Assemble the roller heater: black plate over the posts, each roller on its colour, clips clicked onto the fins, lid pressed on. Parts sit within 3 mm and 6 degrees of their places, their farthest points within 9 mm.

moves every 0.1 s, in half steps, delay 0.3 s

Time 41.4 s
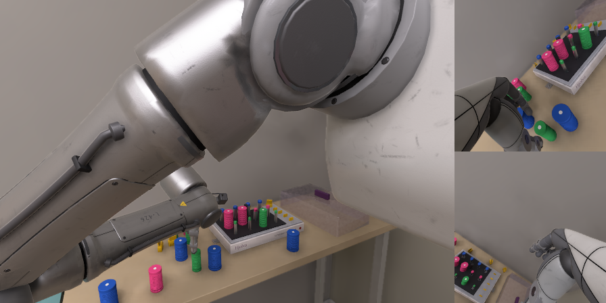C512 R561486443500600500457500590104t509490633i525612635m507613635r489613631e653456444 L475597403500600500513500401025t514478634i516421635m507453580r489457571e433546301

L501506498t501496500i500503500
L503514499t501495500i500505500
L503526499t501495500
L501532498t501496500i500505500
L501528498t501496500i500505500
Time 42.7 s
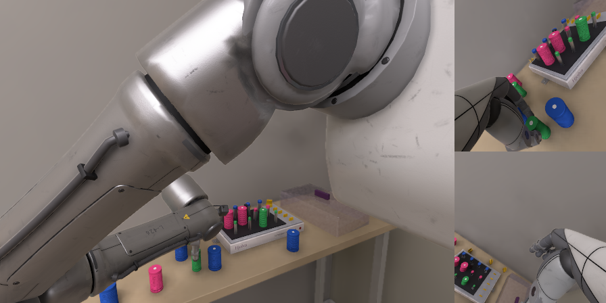C512 R561486443500600500457500590104t509490633i525612635m507613635r489613631e653456444 L475603403500600500513500401012t515470634i516431636m507453580r489457571e436549300

L532408528500526500500t501489497i501510497m500500497r500500497
L551424549500528500500t501490497m500500497r500500497
L566446566500530500500t500490498m500500497r500500497
L577468575498528499500t500490498m500500497r500499497
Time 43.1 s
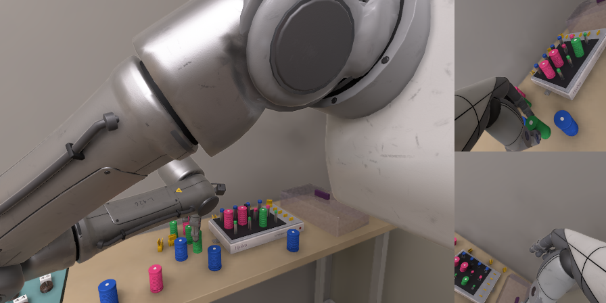C512 R561486443500600500457500590104t509490633i525612635m507613635r489613631e653456444 L477588405500600501502501400010t515469634i517432635m507453575r489457567e430541304

L579482576498524499500t500490498m500500497r500499497
L576492572500522500500t500489497m500500497
L569498565503522499500t500489497m500499497r500499498
L548506546503516499500t500489497
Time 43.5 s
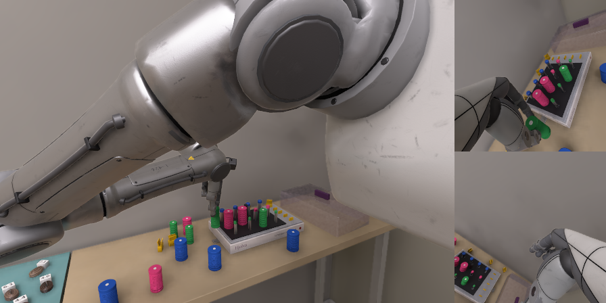C512 R561486443500600500457500590104t509490633i525612635m507613635r489613631e653456444 L490579419500600499482499402010t515469634i517432635m507453572r489456563e429538323

L529510525503510499500t500490497r500499499
L511508509500506500500t500490497m500499499r500498499
Lt500490497
Lt500490497
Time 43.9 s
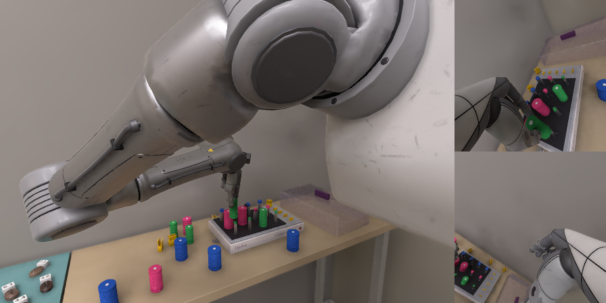C512 R561486443500600500457500590104t509490633i525612635m507613635r489613631e653456444 L503580431500600500469500405010t515469634i517432635m507452568r489455561e435539340

Lt500490497
L499498497503500499500t500490498
Lt500490498
L499504497t500490498
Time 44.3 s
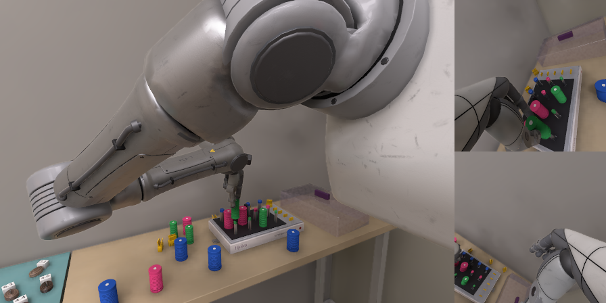C512 R561486443500600500457500590104t509490633i525612635m507613635r489613631e653456444 L504580431500600499467499406011t515469633i517432635m507451568r489453560e436540342

L500514500t500489497
L500530500t500489497e507508499
L501546498t500489497
L501550498t500490497
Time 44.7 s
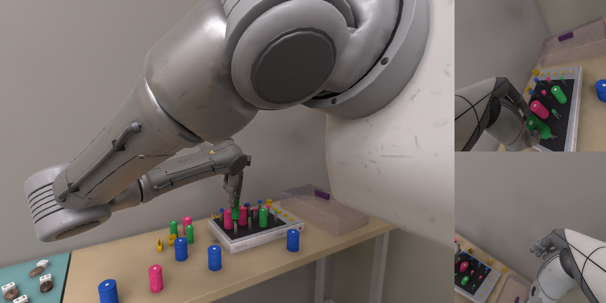C512 R561486443500600500457500590104t509490633i525612635m507613635r489613631e653456444 L503581431500600500467500406011t515469634i517432635m507451568r489453560e436540341

L501540498t500490497
L501524498t500490497
Lt500489497
Lt500489498
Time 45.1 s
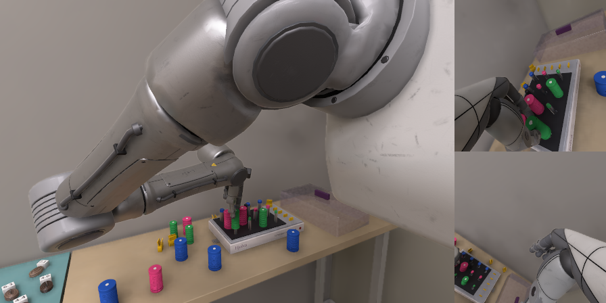C512 R561486443500600500457500590104t509490633i525612635m507613635r489613631e653456444 L503590432500600500467500406011t515469634i517432635m507451568r489453560e438543340

Lt500489498
Lt500489498
L501502498t500494499i500505499
L501506498t500500499i500499500
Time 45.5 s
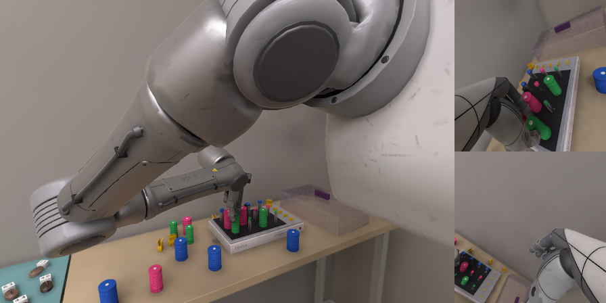C512 R561486443500600500457500590104t509490633i525612635m507613635r489613631e653456444 L503592432500600500467500406011t515469634i517432635m507451568r489453560e439545339

L501510498
L501508498t500501500
L501504498i500499500
Lt500501500
